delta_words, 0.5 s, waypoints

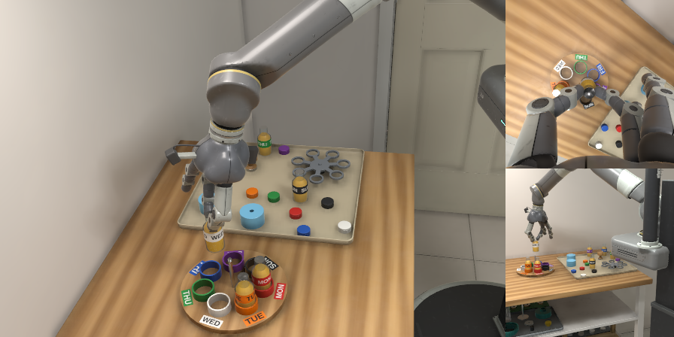R -133 669 826, -26 97 -2, -27 -5 96, 16, tips 0 -22 175, 30 98 175, 0 17 178, -30 94 176. Camera 864, -5 57 82, 100 8 0

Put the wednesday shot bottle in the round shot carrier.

R down 42 near 74 ccw 6 close 15t500513495i500500500m500479491r500500500
